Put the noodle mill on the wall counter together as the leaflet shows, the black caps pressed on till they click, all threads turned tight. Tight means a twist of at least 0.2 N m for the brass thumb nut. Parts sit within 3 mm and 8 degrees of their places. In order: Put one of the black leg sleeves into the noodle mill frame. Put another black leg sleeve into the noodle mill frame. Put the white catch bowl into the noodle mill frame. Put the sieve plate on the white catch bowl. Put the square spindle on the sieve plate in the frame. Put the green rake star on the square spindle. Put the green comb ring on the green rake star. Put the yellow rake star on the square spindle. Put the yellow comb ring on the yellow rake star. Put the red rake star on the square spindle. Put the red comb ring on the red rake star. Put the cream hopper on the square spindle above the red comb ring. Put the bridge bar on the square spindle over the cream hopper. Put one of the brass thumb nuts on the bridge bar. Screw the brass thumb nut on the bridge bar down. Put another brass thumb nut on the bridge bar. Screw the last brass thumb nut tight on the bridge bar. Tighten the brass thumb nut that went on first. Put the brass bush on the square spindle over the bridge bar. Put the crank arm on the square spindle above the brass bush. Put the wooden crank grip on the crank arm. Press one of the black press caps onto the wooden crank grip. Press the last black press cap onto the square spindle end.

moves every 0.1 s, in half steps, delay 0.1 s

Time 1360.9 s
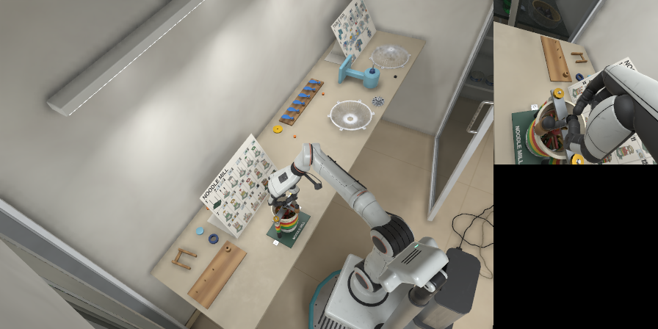C552 R488823442499600500404499473003t525548655i526581657m509564589r486560580l469559573e572756369

Rt500495500i499507500m500499503r500500502l500499502
Rt499491500i498510499m500499508r500499505
Rt500494499m500497511l501497507
Rm500499510r500498509l501499504
Rm500500507l502497505
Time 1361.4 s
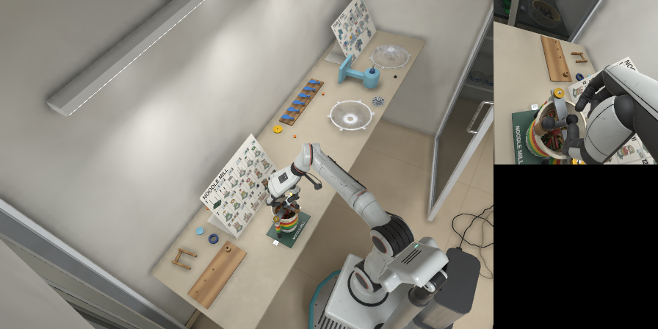C552 R488824442499600500404499473016t524540655i524592656m509562597r486559584l469558576e571756369

Rm500500504r500499507l501498504
Rm500500503l501498504
hold
Rl500501502
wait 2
R501490499l500500501
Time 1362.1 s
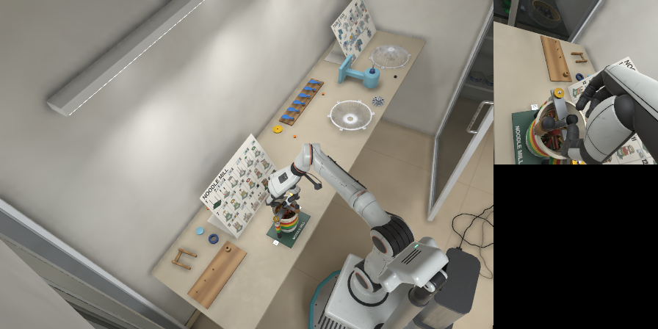C552 R488824442499600500404499473017t524539654i524594656m509562605r486557593l470555584e572756369

R501480499
R503470500
R501466499
R500470500
R500478500t499497500i499503500
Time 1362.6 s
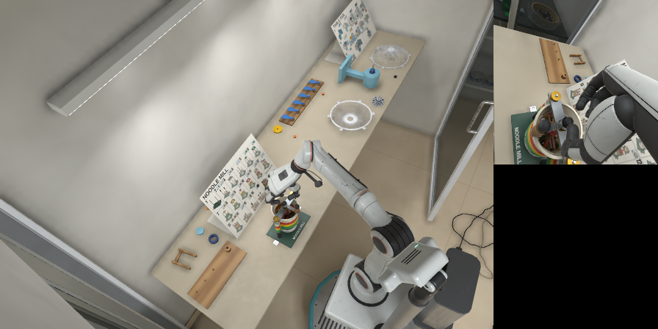C552 R488818442499600500404499473017t524539654i524594656m509562605r486557593l469555585e572756368

R501488501t499492502i499508502
Rt495487512i497513512
Rt497486518i498515519
Rt499491516
Rt501494509
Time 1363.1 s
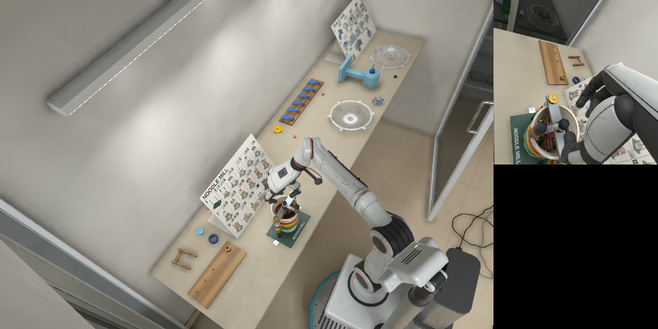C552 R488815442499600500404499473038t521526666i521608669m509562605r486557593l469555585e572756369

hold
hold
hold
Rt500502499
Rt500501500
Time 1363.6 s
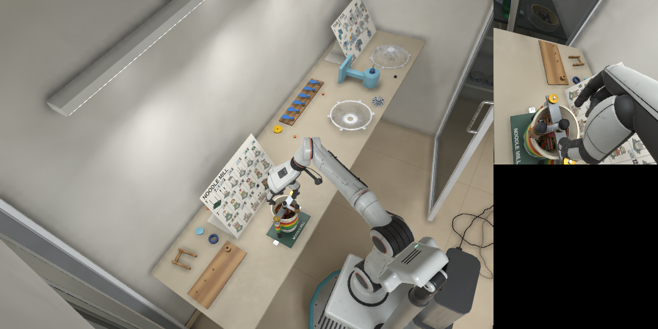C552 R488815442499600500404499473045t522520675i522612676m509562605r486557593l469555585e572756369

Rt500500501
Rt500499501
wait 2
R500484500
R503466500
R513448507
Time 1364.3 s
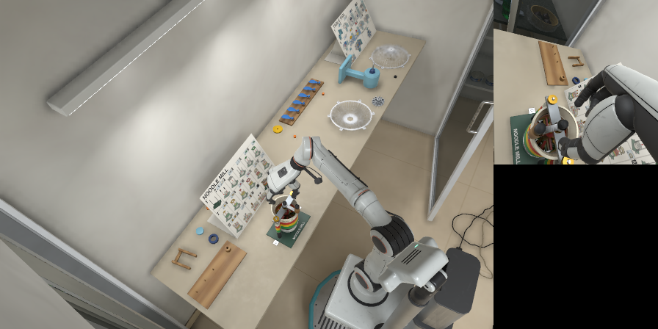C552 R488813442499600500404499473045t522521676i522612676m509562605r486557593l469555585e571756369

R529440516
R553442531
R573452542
R582460548
R582462548
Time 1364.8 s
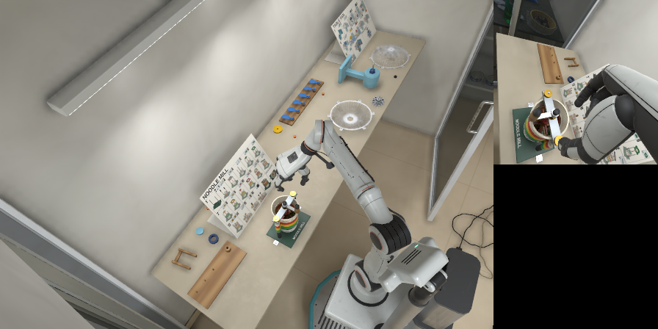C552 R501798450498600500404498473045t522521676i522612676m509562605r486557593l469555585e570756370

R575466544
R563470538
R547478529
R532486519
R516494510
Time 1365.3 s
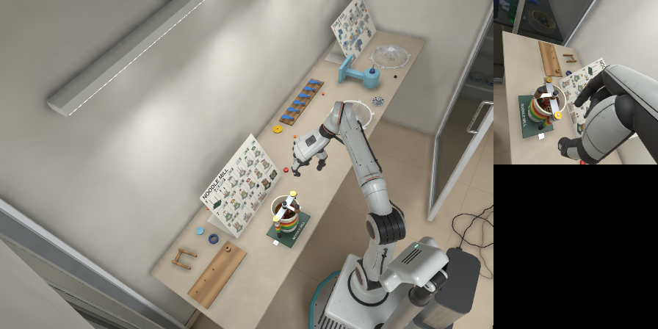C552 R517790460498600500404498473045t522521676i522612676m509562605r486557593l469555585e569756378

R504498501
hold
hold
hold
hold
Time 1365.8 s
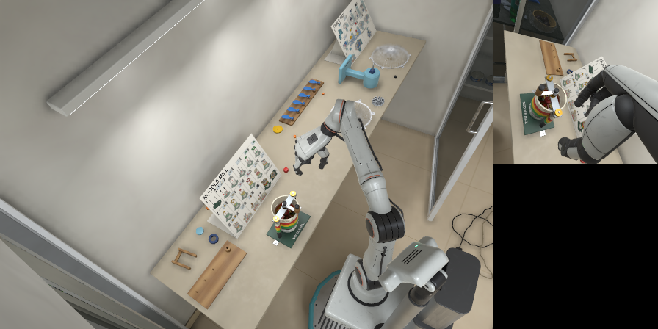C552 R518790461499600500404499473045t522521676i522612676m509562605r486557593l469555585e569756379

hold
hold
hold
hold
hold
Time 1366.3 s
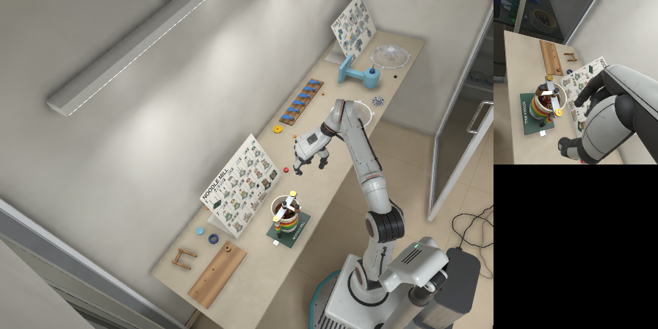C552 R518790461499600500404499473045t522521676i522612676m509562605r486557593l469555585e569756379

done
